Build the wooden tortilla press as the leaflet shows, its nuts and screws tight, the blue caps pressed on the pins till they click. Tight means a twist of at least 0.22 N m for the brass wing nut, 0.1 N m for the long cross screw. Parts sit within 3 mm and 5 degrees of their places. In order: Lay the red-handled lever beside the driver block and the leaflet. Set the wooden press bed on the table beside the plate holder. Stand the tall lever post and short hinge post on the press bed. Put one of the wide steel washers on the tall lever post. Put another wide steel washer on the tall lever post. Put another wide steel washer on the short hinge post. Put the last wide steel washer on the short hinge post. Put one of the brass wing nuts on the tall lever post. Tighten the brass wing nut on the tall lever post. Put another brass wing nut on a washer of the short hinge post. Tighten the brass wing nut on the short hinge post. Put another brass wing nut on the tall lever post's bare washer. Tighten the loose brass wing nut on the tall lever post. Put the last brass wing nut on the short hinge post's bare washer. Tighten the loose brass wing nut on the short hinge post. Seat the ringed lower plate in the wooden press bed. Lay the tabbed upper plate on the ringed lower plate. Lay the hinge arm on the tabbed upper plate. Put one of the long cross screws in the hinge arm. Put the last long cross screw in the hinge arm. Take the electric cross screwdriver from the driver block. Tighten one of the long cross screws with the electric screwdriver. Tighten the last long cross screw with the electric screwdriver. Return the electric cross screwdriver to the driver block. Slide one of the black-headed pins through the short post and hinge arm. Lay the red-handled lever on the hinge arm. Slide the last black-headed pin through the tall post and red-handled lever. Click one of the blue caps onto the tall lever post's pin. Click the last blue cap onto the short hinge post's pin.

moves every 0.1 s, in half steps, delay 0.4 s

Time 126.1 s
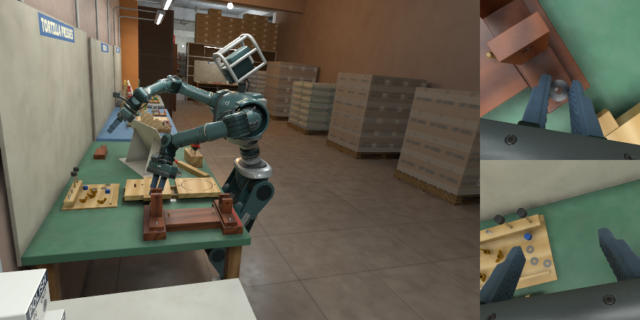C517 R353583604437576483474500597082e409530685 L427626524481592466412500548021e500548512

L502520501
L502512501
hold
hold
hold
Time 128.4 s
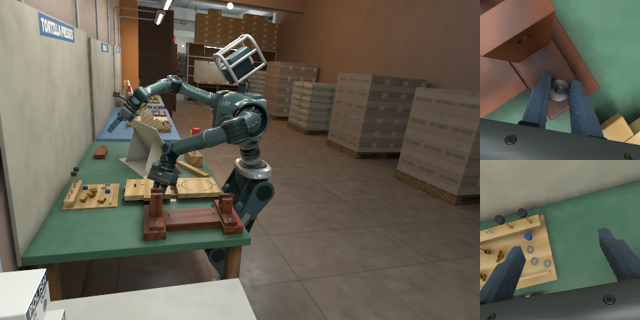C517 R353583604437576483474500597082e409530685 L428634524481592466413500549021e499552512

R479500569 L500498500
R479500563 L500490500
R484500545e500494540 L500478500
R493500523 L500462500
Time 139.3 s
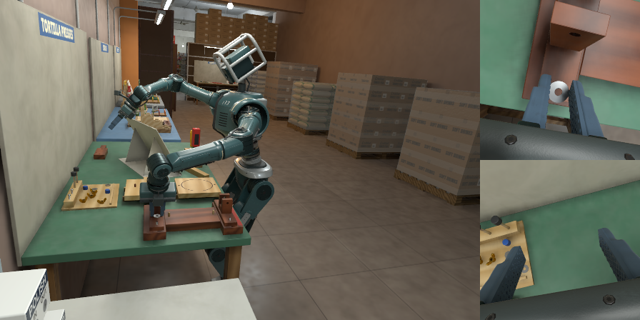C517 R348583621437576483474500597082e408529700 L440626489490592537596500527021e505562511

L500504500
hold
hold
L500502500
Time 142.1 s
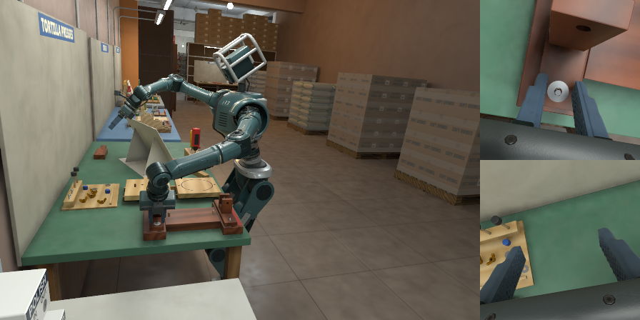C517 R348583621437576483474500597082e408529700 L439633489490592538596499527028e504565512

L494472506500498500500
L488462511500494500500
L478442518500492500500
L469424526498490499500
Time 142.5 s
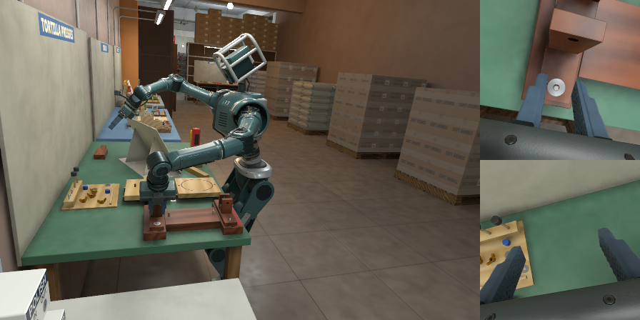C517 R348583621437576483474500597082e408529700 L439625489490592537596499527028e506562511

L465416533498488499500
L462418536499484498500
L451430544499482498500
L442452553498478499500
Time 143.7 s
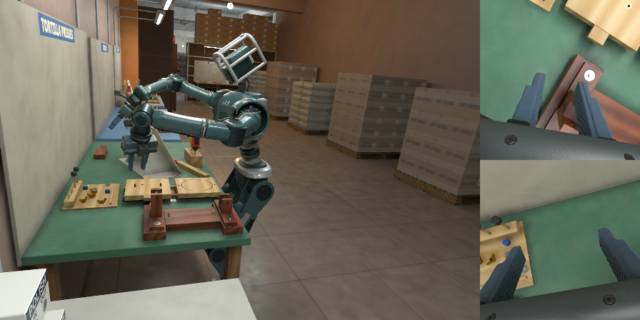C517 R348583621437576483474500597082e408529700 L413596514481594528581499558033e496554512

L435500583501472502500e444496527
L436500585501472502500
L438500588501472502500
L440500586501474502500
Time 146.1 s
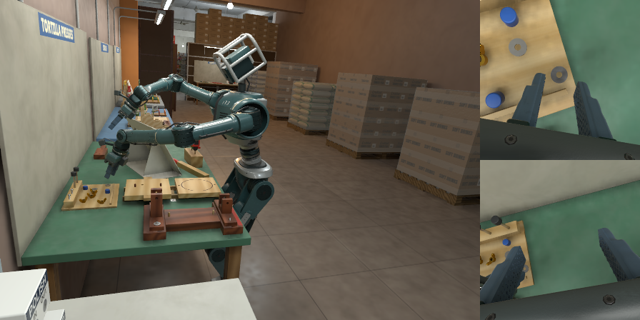C517 R348583621437576483474500597082e408529700 L359634585461592508520500598033e448570551

L489526503
L496512501500500500500
L500506500
hold
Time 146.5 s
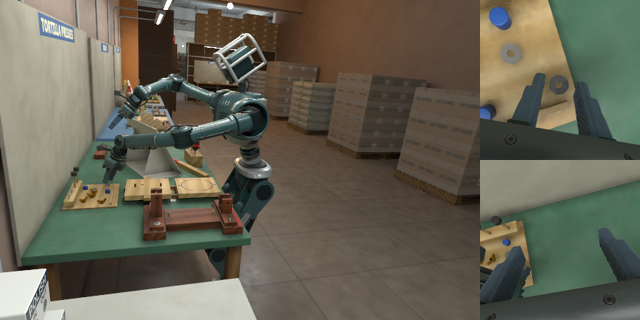C517 R348583621437576483474500597082e408529700 L356642586462592507520500598033e447573557

L500500500
hold
L498504499
L498510499
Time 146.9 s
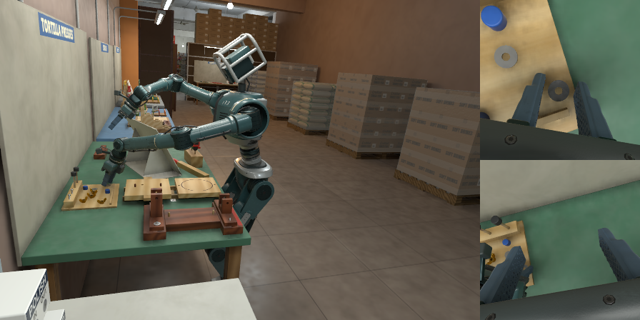C517 R348583621437576483474500597082e408529700 L355644586462592508520500598033e446575561

L500512500
L500500500
hold
hold
hold
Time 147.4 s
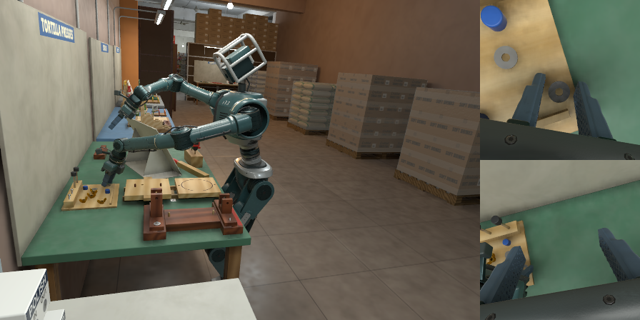C517 R348583621437576483474500597082e408529700 L355645586462592507520500598033e446575561

hold
hold
hold
L499502502500500500485
hold
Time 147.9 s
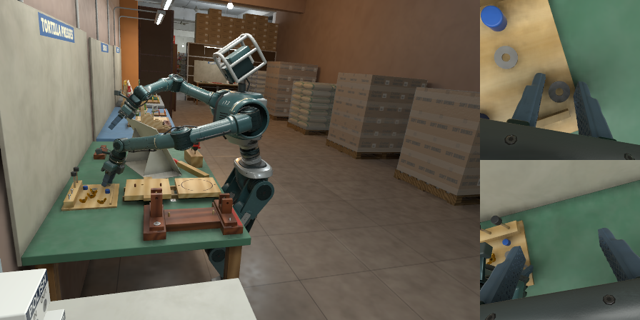C517 R348583621437576483474500597082e408529700 L355645586462592507520500598033e446575561

hold
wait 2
L500496500
L502486501500500500496
L501466498
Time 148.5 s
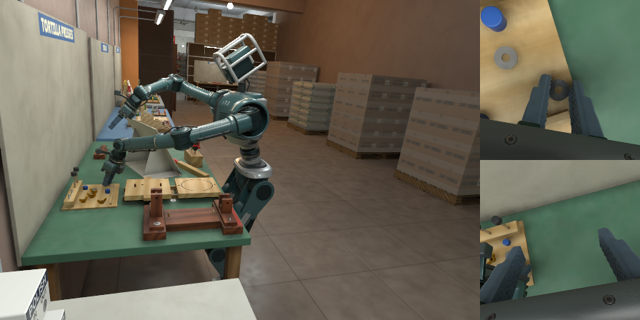C517 R348583621437576483474500597082e408529700 L355645586462592507520500598021e445575561

L501454498
L498452499
L500464500
L500480500
hold
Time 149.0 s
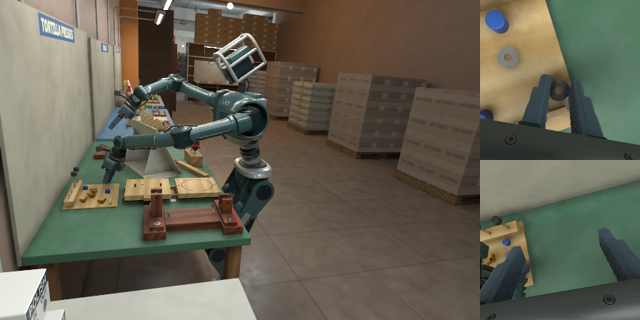C517 R348583621438576483474500597082e408529700 L355640586462592507520501598021e446574560

L500500500
hold
L502498499
L512494495501506498500
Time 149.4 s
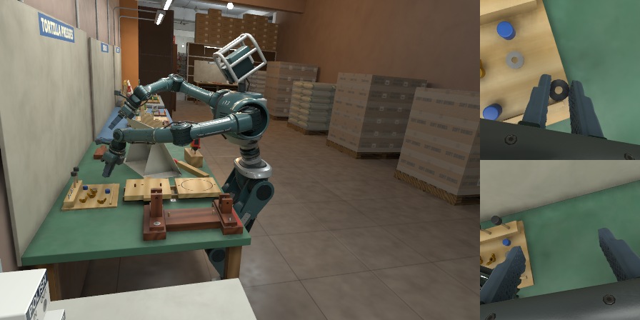C517 R348583621437576483474500597082e408529700 L355634586462592507520500598021e446570557

L526490489501514498500
L549480484499524498500
L568470477497532497500
L582464473497540495500
L588464472500544494500
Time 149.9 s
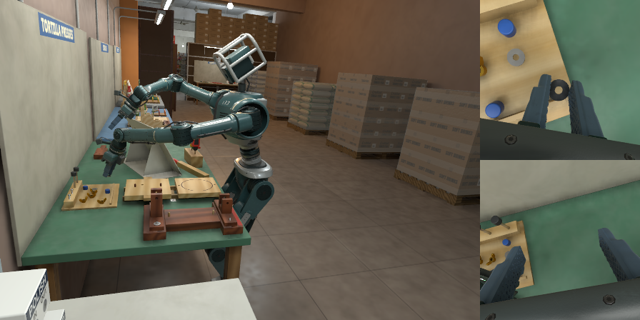C517 R348583621438576483474500597082e408529700 L357633586463592509523500597021e446569556

L588464472499542496500
L577468475499538496500
L558476480499530498500
L540484487501520498500
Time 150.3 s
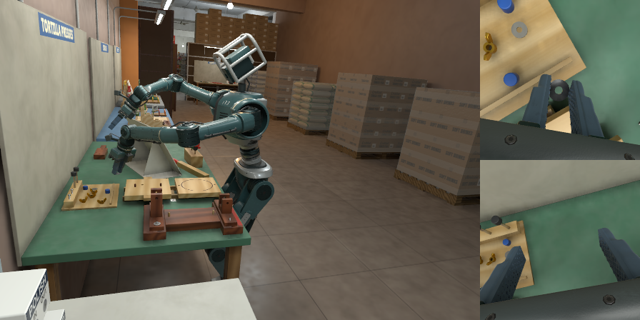C517 R348583621438576483474500597082e408529700 L372627581468593516546501589021e454567541

L518492495
hold
hold
L500500500
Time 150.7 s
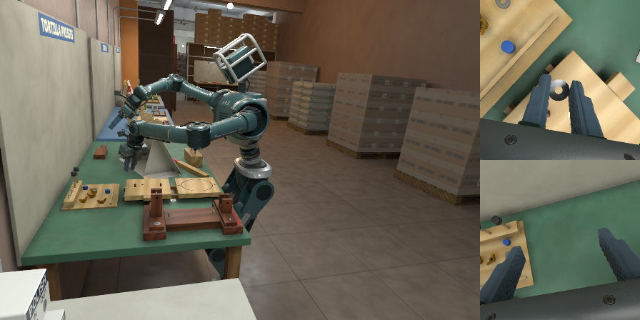C517 R348583621437576483474500597082e408529700 L386621576474594522566501575021e466564529

hold
B498503500
B494508500
B489515500
B484520500
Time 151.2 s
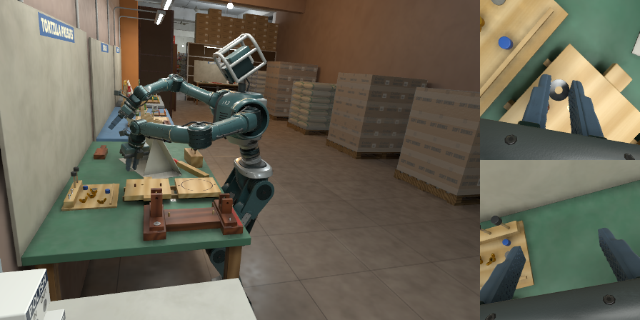C517 R348583621437576483474500597082e408529700 L387620575475594523568500573021e467563527

B480525501
B477529501
B475532501
B474534500
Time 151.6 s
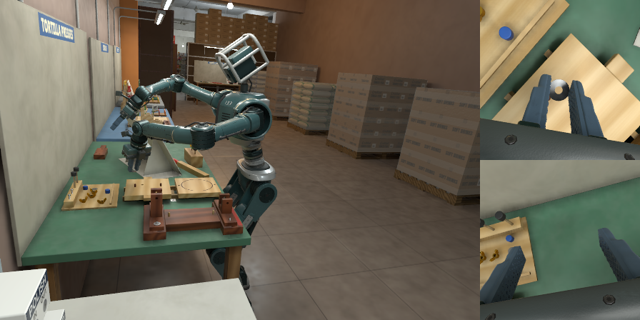C517 R352583618438576483474500597082e412529698 L392620572475594523568500573021e470563525

B473536500
B472537500
B473536501
B474533501
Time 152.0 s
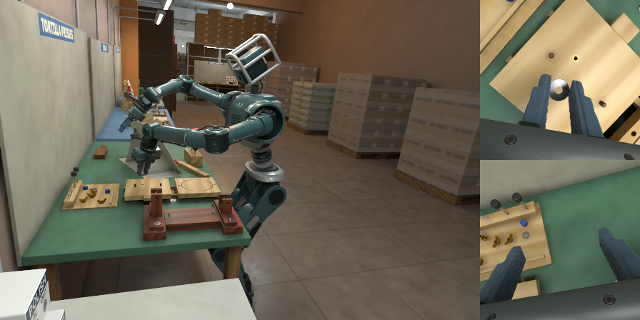C517 R366583608438576483474500597082e424529689 L405620563475594523568500574021e483563516

B477530501
B479527500
B483522500
B487517500
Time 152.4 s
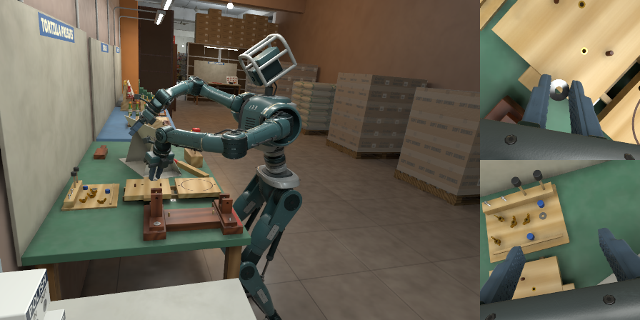C517 R382583596437576483474500597082e440529678 L421620551475594523568500574021e499563505

B492511500
B496506500
hold
hold
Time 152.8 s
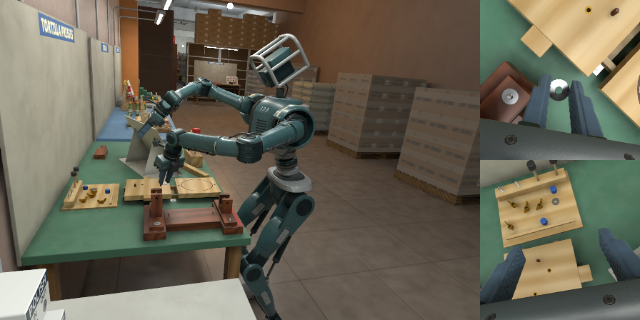C517 R393583588437576483474500597082e452529669 L433620543475594523567500574021e512563496

L516500503500504500500
L537500503500510500500
L564498503500518500500
L586496506502526501500
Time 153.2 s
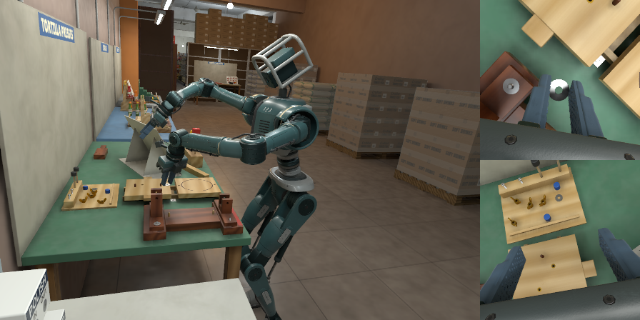C517 R395583587438576483474500597082e455529666 L435620541475594523567500574021e515563494

L601496506502530501500
L606498508503530499500
L610498509503532499500
L612498510502532501500
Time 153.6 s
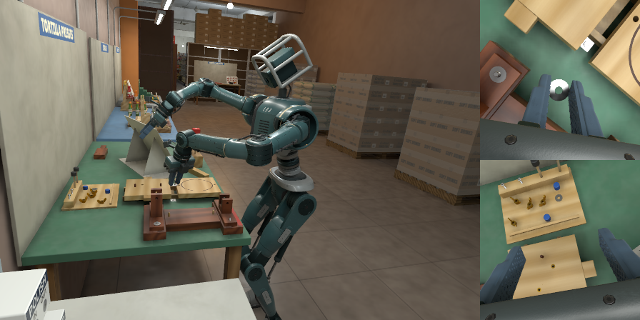C517 R395583587438576483474500597082e455529667 L445620542477594526574500567021e520563490

L608500508504532501500
L605504507504530501500
L586518506504524501500e562494488
L561532504502518501500e542500494
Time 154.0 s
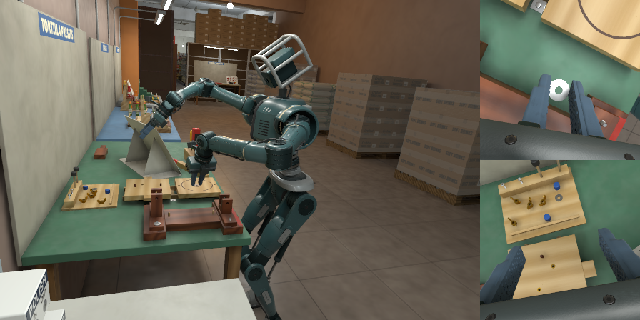C517 R395583587438576483474500597082e455529667 L467619544483593532588500548021e535563482

L534538504503512499500e520504498
L514534502
L503520499
hold
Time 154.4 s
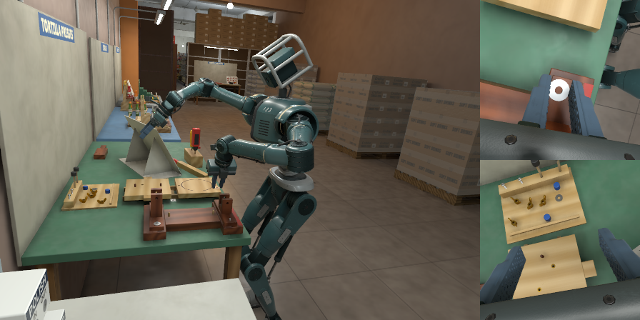C517 R395583587438576483474500597082e455529667 L487621545488592537595500530021e551562478

hold
L500500500
L500502500
L499510497499500502500
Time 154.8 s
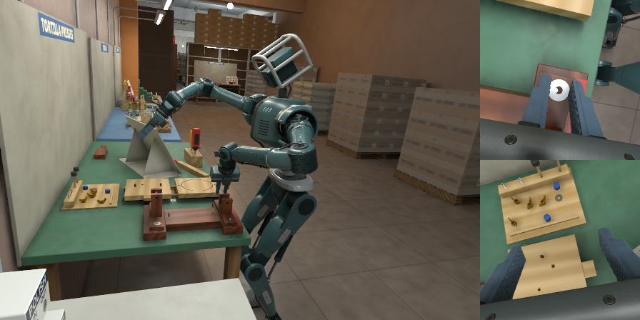C517 R395583587438576483474500597082e455529667 L490627546490592538596499527021e553563478

L499518496
L499522496498498499500
L499520496
L499512497
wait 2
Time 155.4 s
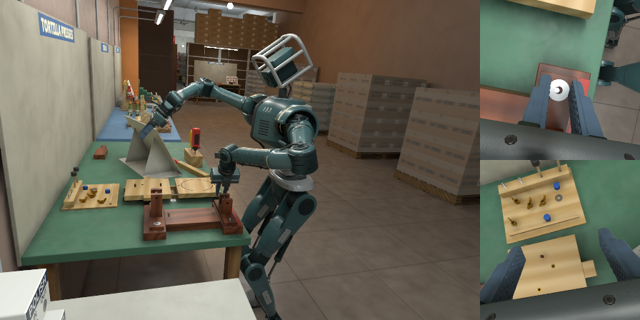C517 R395583587438576483474500597082e455529667 L490629545489592538596500527021e553564478

hold
L502502501
L502506501
L503510499502500501500
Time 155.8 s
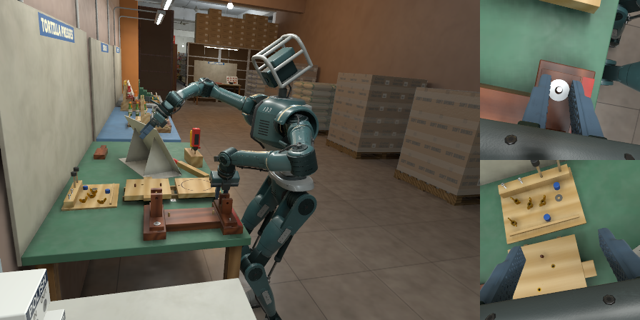C517 R395583587438576483474500597082e455529666 L490632545489592537596500528021e553565478

L500510500
L500508500
L500508500
L500510500
L500508500
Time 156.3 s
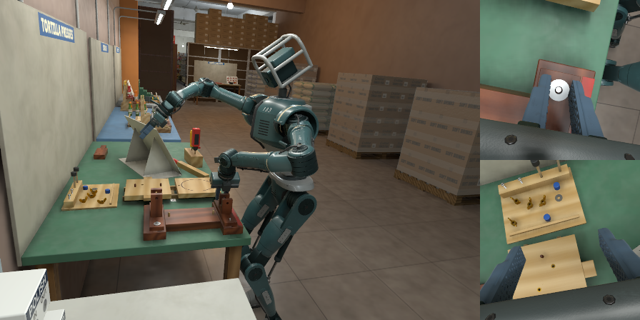C517 R395583587438576483474500597082e455529667 L491633545489592538596500527021e553565478

L500500500
hold
hold
hold
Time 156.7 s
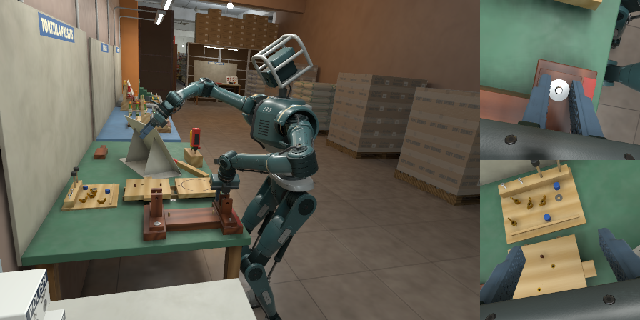C517 R395583587438576483474500597082e455529666 L491634545489592538596500527021e553566478

hold
hold
L500500500500500500510
L500500500500500500507
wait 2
L500498500
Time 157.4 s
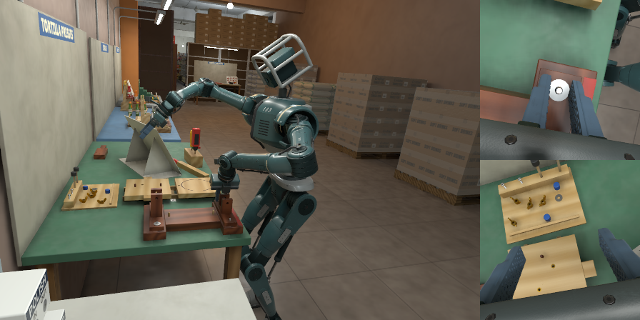C517 R395583587438576483474500597082e455529667 L491634545489592538596500527021e553566478

L500490500
L500478500
L500462500
L500454500
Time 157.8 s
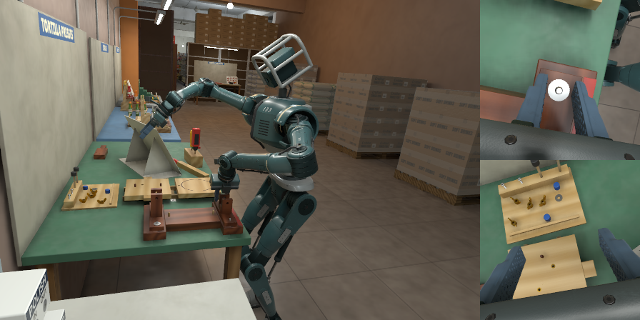C517 R395583587438576483474500597082e455529667 L491634545489592538596500527028e553566478

L503460499
L501470498
L500484500
hold
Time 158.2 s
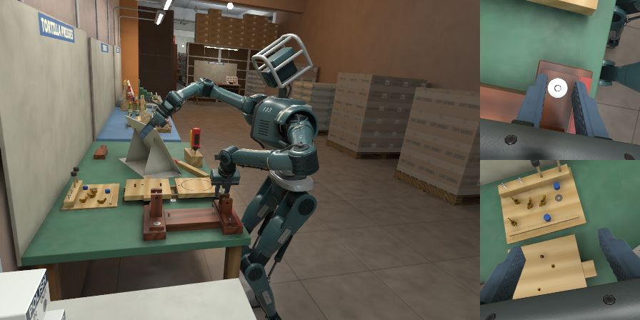C517 R395583587438576483474500597082e455529667 L491628545489592538596500527028e554564478

L499500502500502500500
hold
hold
hold
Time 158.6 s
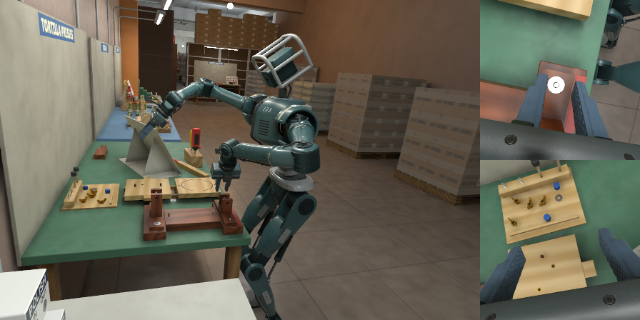C517 R395583587438576483474500597082e455529667 L491623544489592538596500528028e555562478

B501498500
B503494500
B506489500
B508485500
B509481500
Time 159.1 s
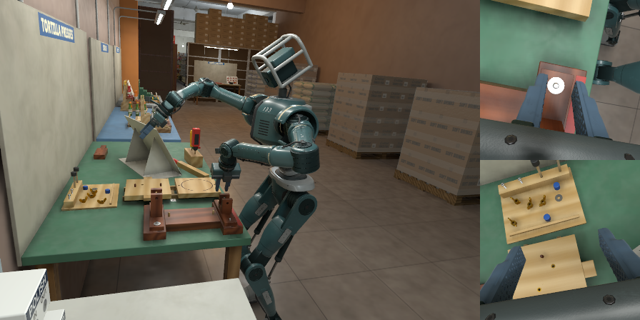C517 R395583587438576483474500597082e455529667 L491623545489592538596500527028e555562478

B511477500
L500500500 B513473500
B515471499
B517468499
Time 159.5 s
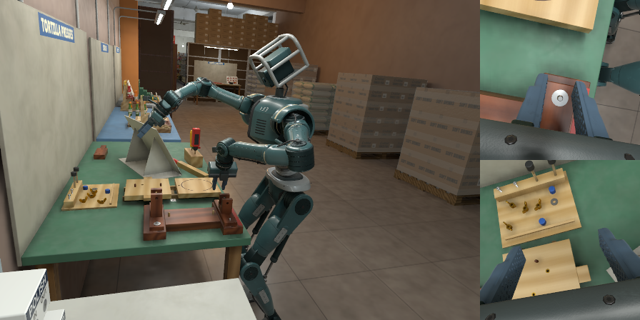C517 R391583591438576483474500597082e452529670 L487623549489592538596500527028e551562481

B518465500
B518464500
B519463500
B519462500
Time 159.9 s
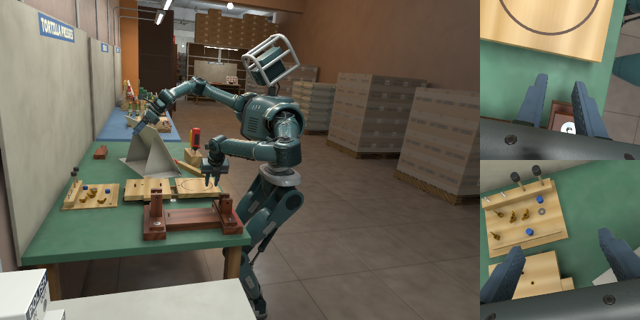C517 R382583601437576483474500597082e443529679 L478623558489592538596500527028e543562490

B519461500
B519461499
B519463499
B518465500
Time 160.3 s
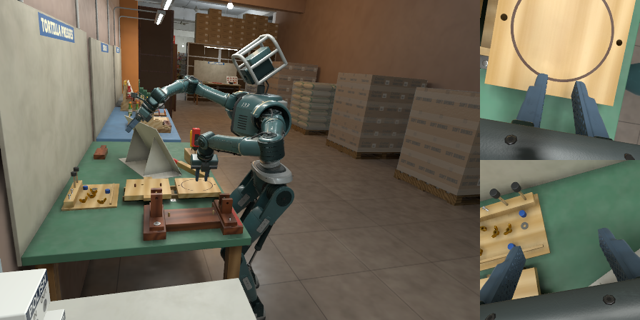C517 R370583613438576483474500597082e431529691 L465623571489592538596500527028e531562502

B517467500
B516469500
B514471499
B512475500
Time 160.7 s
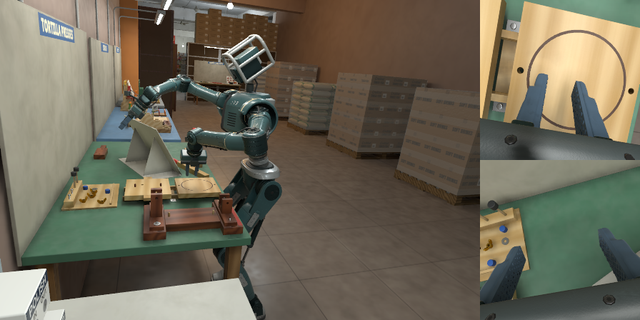C517 R357583627438576483474500597082e419529705 L452623584490592538596500526028e518562516

B511478500
B509482500
B507486500
B505491500
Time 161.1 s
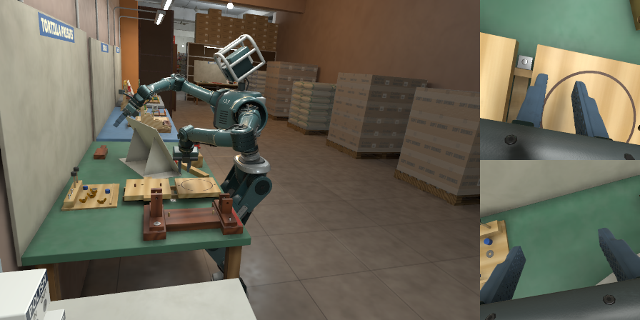C517 R347583638438576483474500597082e408529716 L442623595490592538596500526028e507562526

B503495500
hold
hold
hold
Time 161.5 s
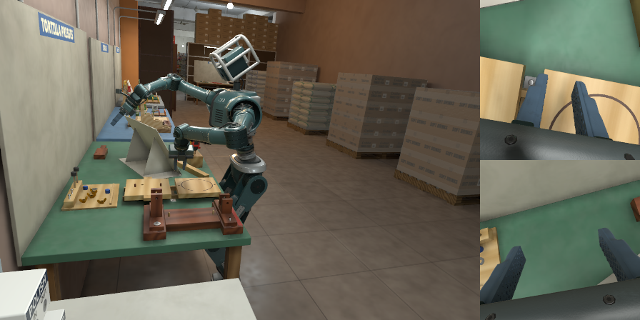C517 R341583644438576483474500597082e402529722 L437623601490592538596500526028e501562533

L483502495498490499505
L464502489496478499500
L437504481496464501500
L415506472494450500500
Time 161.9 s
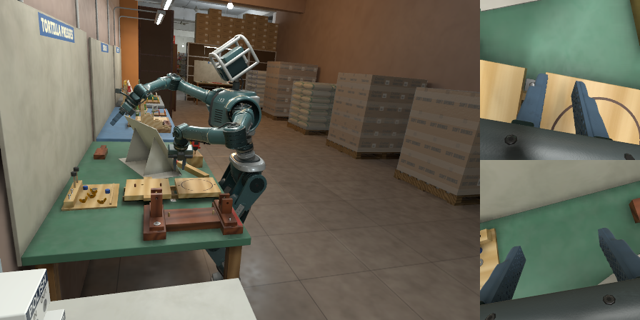C517 R341583644438576483474500597082e401529723 L436623601490592538596500526028e500562534

L399506467494440500500
L392506465493436502500
L388506464494434505500
L390506462498434508500e439508523
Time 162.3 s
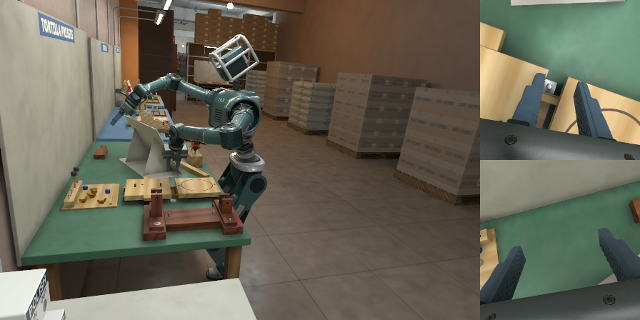C517 R341583644437576483474500597082e401529723 L426624598483593532589501545033e496563535

L390506462501434511500e440506526
L390504462502434513500
L390504462504434516500
L390504462505436518500
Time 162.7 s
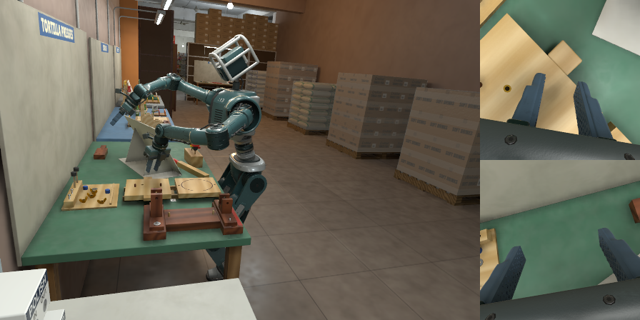C517 R341583644437576483474500597082e401529723 L403626591470594517559505581033e483566538

L390506464506438521500
L396510464506442521500
L406520467505452518500
L423530472504466514500
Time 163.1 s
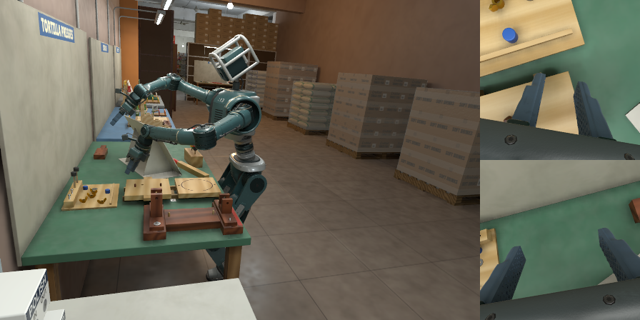C517 R341583644437576483474500597082e401529723 L380627582456590500513506599033e470568545

L445534481503480509500
L468528488501492504500
L485518493
hold
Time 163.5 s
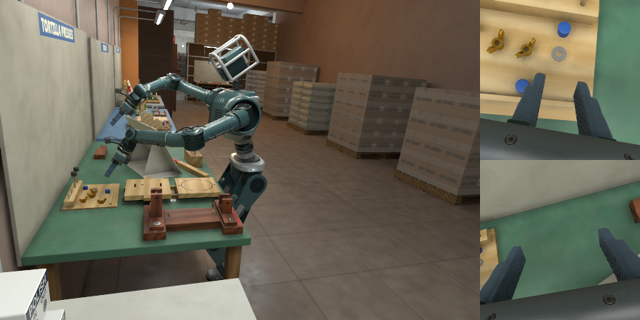C517 R341583644437576483474500597082e401529723 L358630575448584485474502597033e458573555

hold
hold
L494508498
L488518498
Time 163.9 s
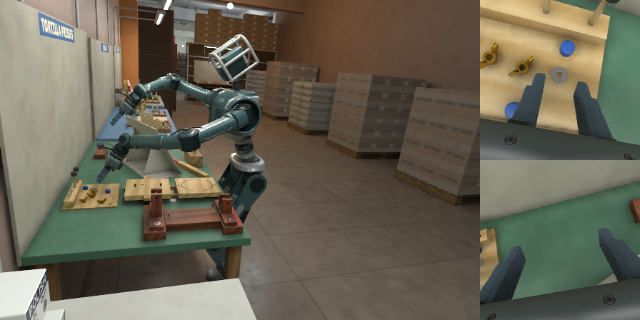C517 R341583644437576483474500597082e401529723 L352635573447583482468500595033e453576561

L478530495
L473538492
L476532495499498502500
L484522497
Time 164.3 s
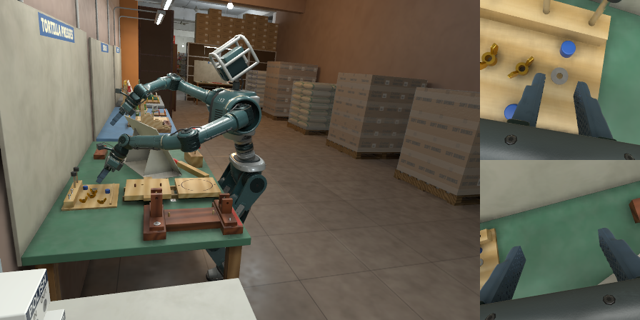C517 R341583644437576483474500597082e401529723 L352636573447583482469500595033e452577562

L492510498
L497504497
hold
hold
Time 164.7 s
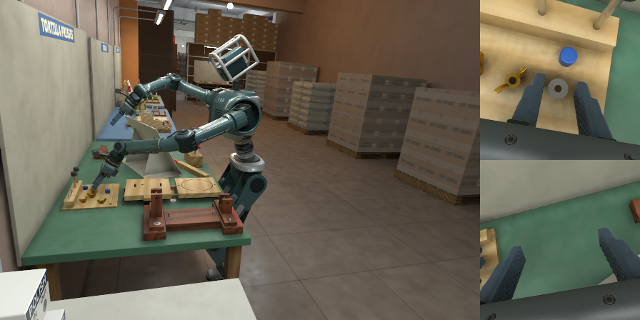C517 R341583644438576483474500597082e401529723 L347643572446582482468500595033e448580568

hold
L500506500
L500510500
L500512500
L500500500
hold
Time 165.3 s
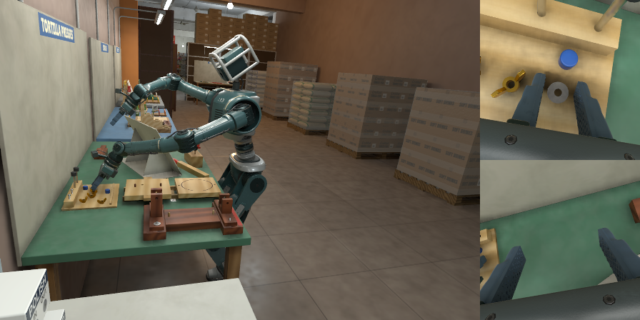C517 R341583644438576483474500597082e401529723 L346644571446582482468500595033e448580570

hold
hold
hold
hold
